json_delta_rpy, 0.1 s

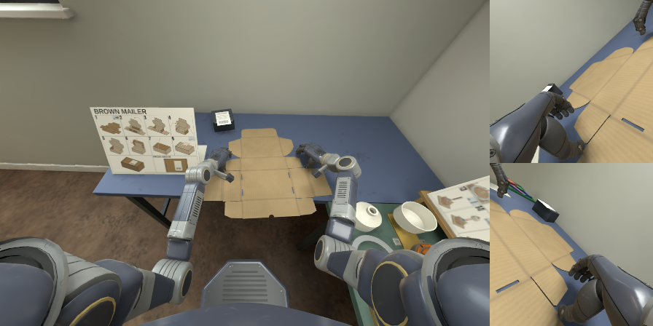R 606 -278 809, 34 16 -93, 84 40 38, 57, tips 14 10 124, 21 82 125, 4 82 125, -12 83 122, -27 85 109. L 585 88 808, 37 -12 -92, -87 30 -39, 54, tips 15 -13 124, 21 -82 126, 4 -82 125, -12 -83 122, -28 -85 109. Base. Head 0 53. Camera 107 -1 1433, 61 0 -80, 0 -100 0

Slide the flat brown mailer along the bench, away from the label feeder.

{"right": {"position": {"x": -0.9, "y": 2.4, "z": -0.1}, "grip": 0.65, "thumb": {"thumb_x": 1.0, "thumb_y": 1.0, "thumb_z": -0.1}}, "left": {"position": {"x": -1.4, "y": 2.5, "z": -0.1}, "rotation": {"roll": 0.0, "pitch": 0.1, "yaw": 0.2}, "grip": 0.68}}
